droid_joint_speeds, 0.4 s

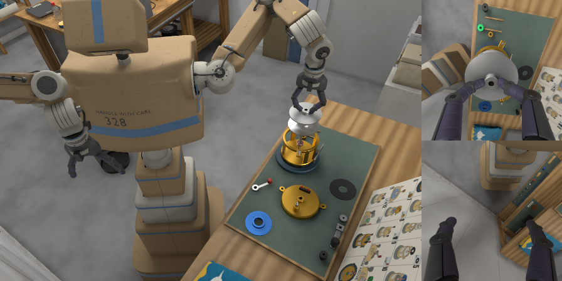R joints 134 13 -95 121 -70 38 114, 265 -101 286, 0 0 -100, 0 100 0, 126, tips 0 -74 146, 0 74 147. L joints 52 146 -51 125 -81 33 -31, 45 566 273, 0 0 -100, 41 91 0, 20, tips 0 17 145, 0 -19 146. Torso joints 486. Base. Camera 824 284 999, -68 -5 -74, 2 100 -8

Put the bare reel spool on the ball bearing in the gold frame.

[0.00, 0.00, 0.00, 0.00, 0.00, 0.00, 0.00, 0.00, 0.000, 0.000, 0.000, 0.000, 0.000, 0.000, -0.06, 0.02, -0.09, 0.03, 0.16, -0.04, 0.04, 0.96, 0.000, 0.000, 0.000, 0.000, 0.000, 0.000, -0.002, 0.000, 0.000, 0.000]
